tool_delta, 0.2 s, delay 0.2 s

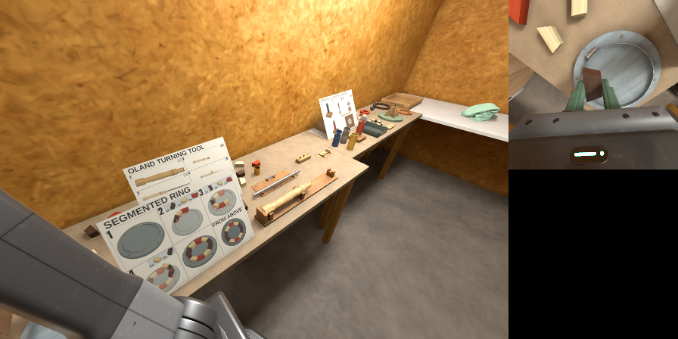R -577 567 229, 0 100 0, 100 0 -3, 27. Base. Camera 689, 0 60 80, 100 0 0

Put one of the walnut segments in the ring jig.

R442496522500500466473 B500500500
